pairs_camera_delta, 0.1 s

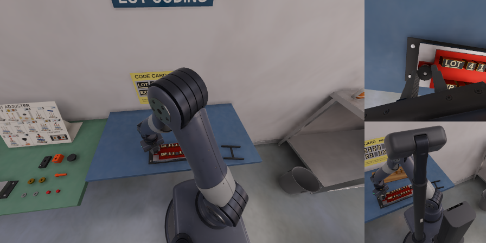R -157 170 711, 0 64 77, 85 -40 33, 27. Base. Head -6 50. Camera 713, 0 -64 -77

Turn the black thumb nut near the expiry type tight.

position x=+0 y=+0 z=+1 rotation rx=+0.0 ry=+17.2 rz=+20.6 grip=-27 | base forward=+0 left=+0 turn_left=+0.0
